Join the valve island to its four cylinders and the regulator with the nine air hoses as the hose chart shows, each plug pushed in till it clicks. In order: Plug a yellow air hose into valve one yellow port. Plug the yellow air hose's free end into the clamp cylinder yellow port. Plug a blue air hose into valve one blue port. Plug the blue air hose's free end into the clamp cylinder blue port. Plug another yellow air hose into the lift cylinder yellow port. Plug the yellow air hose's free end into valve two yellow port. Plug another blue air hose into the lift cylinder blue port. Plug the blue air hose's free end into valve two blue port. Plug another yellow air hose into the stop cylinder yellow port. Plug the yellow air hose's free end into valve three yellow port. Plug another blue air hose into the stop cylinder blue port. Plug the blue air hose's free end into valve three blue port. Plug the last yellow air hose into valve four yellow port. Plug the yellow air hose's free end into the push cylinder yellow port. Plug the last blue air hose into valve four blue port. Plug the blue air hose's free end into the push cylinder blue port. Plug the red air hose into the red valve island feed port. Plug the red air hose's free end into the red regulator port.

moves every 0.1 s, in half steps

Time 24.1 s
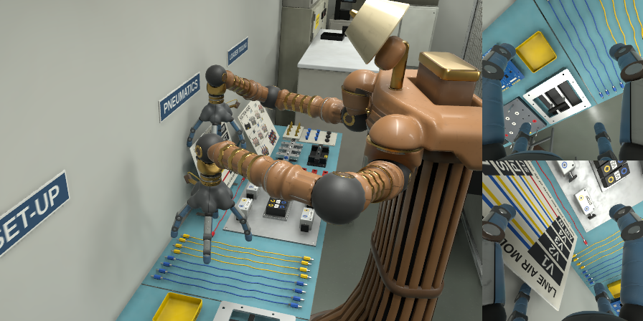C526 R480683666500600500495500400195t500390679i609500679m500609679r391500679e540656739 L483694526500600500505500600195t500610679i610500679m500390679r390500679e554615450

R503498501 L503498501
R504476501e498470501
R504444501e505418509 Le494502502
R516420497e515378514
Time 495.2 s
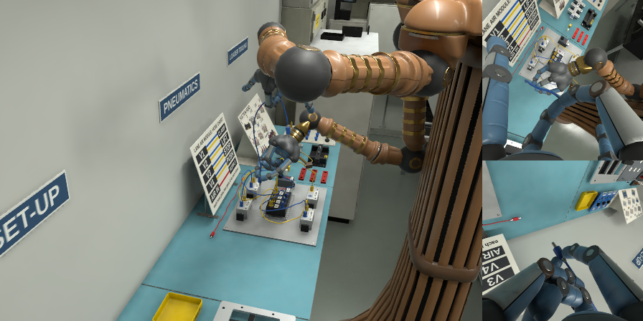C526 R526690616437561453451421463000t500532636i512499679m500478587r485501680e668679632 L535614609516581556544443570000t500507663i623500675m500492662r385500677e532554464

R549500599500490500500e510500508 L542498594509500499500
R548502597499492498500e504502514 L542498594508500497500
R548500597499492498500 L542500594508500497500
R550502599500490500500 L542500594509500499500
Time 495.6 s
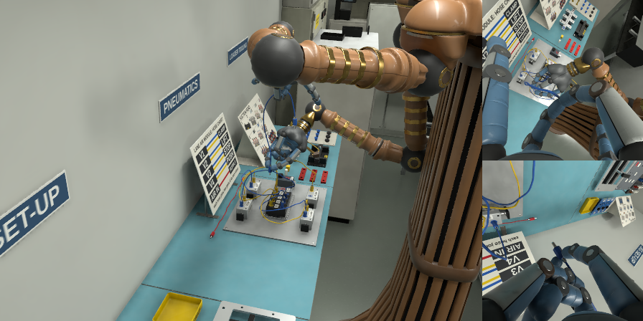C526 R536690637440561449454421460000t500531636i512499679m500478587r485501680e670679633 L544614629517578560543439566000t500507663i623500675m500492662r385500677e521552482

R550502599500490500500 L542498594509500499500
R547500598499490498500 L543498596509500499500e464496593
R547500598499490498500 L542500594509500499500e468500593
R550502599500490500500 L542500594509498499500e473504597
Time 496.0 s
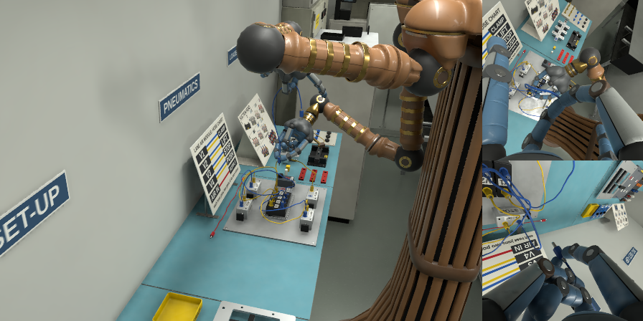C526 R547690658443560444457420457000t500532636i512499679m500478587r485501680e666680636 L553614650518574565542435563000t500507663i623500675m500492662r385500677e514551502

R550502599500490500500 L542500594509498499500e476508595
R548500597499492498500 L541498592509500499500e481514594
R548500597499492498500 L541498592511500498500e485522594
R540502579499492498500 L534502573e490518575
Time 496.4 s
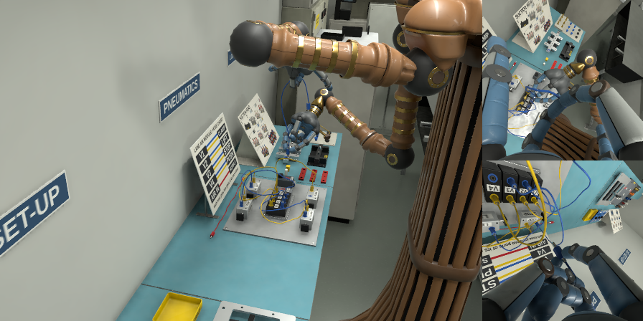C526 R557690678446560441460420455000t500531636i512499679m500478587r485501680e659681642 L562614670520570569541431559000t500507663i623500675m500492662r385500677e510553524

R524506546499494498500 L522506543
R513506520 L510506520
R510506513502498499500 L508504509
R510506513 L508504509
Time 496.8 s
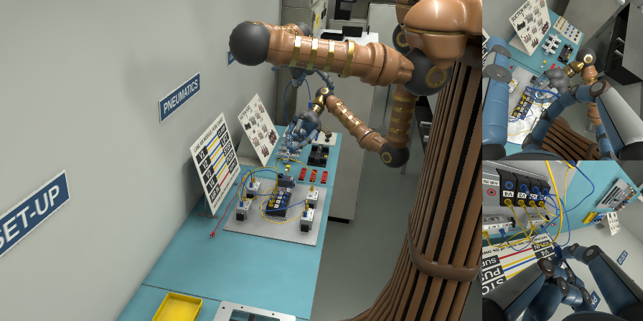C526 R560692684448560439461420455000t500531636i512499679m500478587r485501680e656682646 L564616676519570569541430559000t500507663i623500675m500492662r385500677e509554532

R509508515500498500500 L508506514
R508508516500498500500 L509508515
R509508518 L508508516
R511506517500498500500e502500518 L509508515
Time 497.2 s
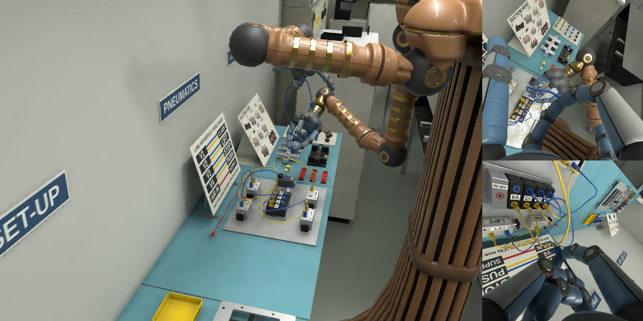C526 R562694688448560438461420455000t500532636i512499679m500478587r485501680e655682648 L565618680519570569541430559000t500507663i623500675m500492662r385500677e509556536

R508510514e507500522 L510512513
R505544508e512500511 L504542507494500501500
R501582502 L500578500488500503500
R497600495 L497598495484500505500
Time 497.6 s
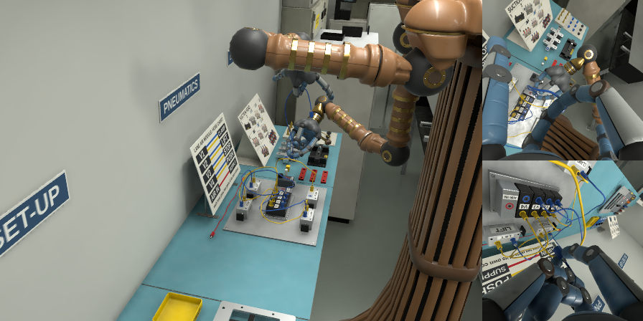C526 R562706689449559437462419455000t500531636i512499679m500478587r485501680e657682650 L566630681518574565542435563000t500507663i623500675m500492662r385500677e509560542

R494602490502500499500 L494600490483500506500e501524532
R493596485 L493594485483500506500e502520529
R495588484 L493584485484500505500e502520527
R496574486 L497572488486500504500
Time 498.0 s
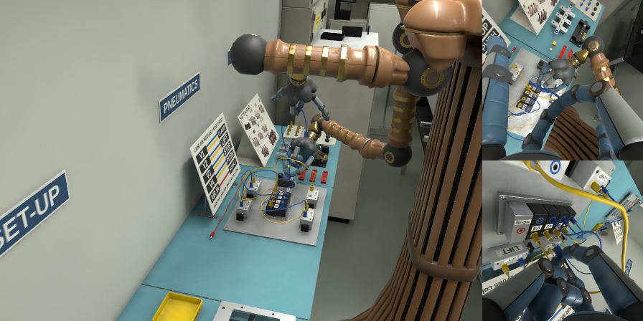C526 R560727687450559437462419455000t500532636i512499679m500478587r485501680e659682648 L563651679516582555545444570000t500507663i623500675m500492662r385500677e509565549

R496562490 L498560489489498505500
R497548492 L499548491490500504500
R499536494 L497538492492500503500
R500520496 L499520494
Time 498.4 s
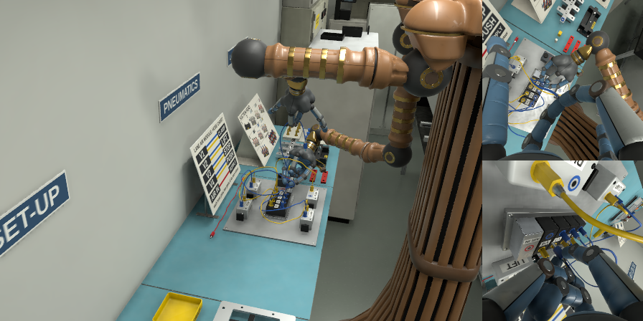C526 R560737686450559437462420454000t500531636i512499679m500478587r485501680e659682648 L562661678514586550546450574000t500507663i623500675m500492662r385500677e510569553

hold
hold
hold
L503498498
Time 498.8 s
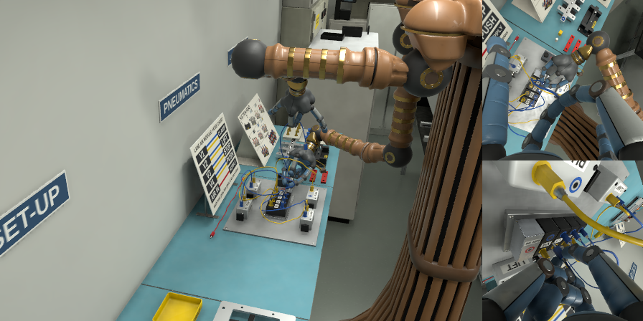C526 R560737686449560438462420454000t500532636i512499679m500478587r485501680e659682648 L563661678514586550546450574000t500507663i623500675m500492662r385500677e510569553

hold
R500498496 L502498496
L503498493
hold
